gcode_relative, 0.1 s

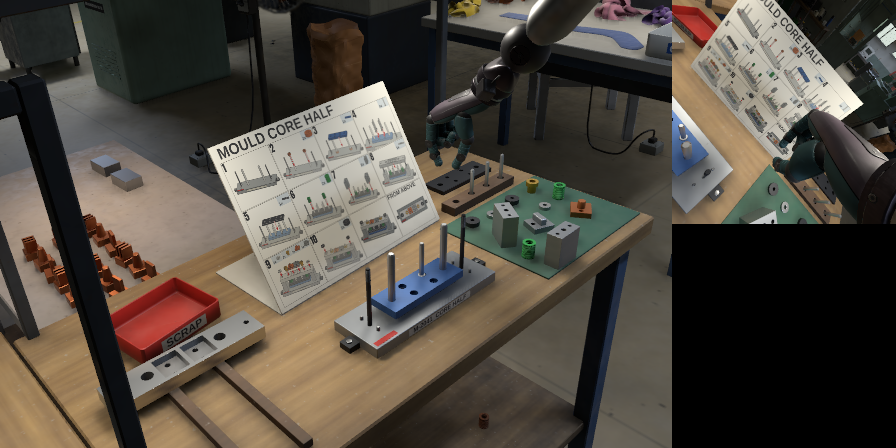R 605 160 181, 1 2 -100, 86 52 1, 7, tips 15 31 124, 15 63 126, 7 43 74, -10 40 66, -21 39 59. Base. Camera -263 855 702, 76 -41 -50, -50 -87 -6

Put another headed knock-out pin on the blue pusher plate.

G91 G1 X15.6 Y-21.4 Z-2.9
